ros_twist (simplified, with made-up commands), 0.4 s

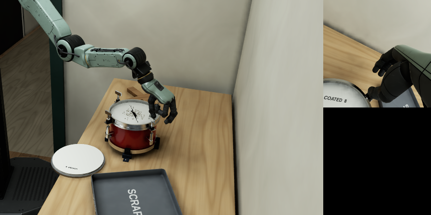R 701 -465 1001, 0 0 -100, 88 -47 0, 40, tips 19 26 148, 31 85 150, 8 86 150, -14 49 79. Base. Camera 498 -1891 1848, 12 86 -49, 99 -9 9

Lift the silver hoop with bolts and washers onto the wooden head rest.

twist: {linear: {x: -0.018, y: 0.004, z: 0.062}, angular: {x: 0.00, y: 0.00, z: 0.00}}
gripper: {position: 0.040}
thumb: {thumb_x: 0.000, thumb_y: 0.000, thumb_z: 0.000}
index: {index_x: 0.000, index_y: 0.000, index_z: 0.000}
middle: {middle_x: 0.000, middle_y: 0.000, middle_z: 0.000}
ring: {ring_x: 0.000, ring_y: 0.000, ring_z: 0.000}
cmd_vel: {linear: {x: 0.000, y: 0.000}, angular: {z: 0.000}}
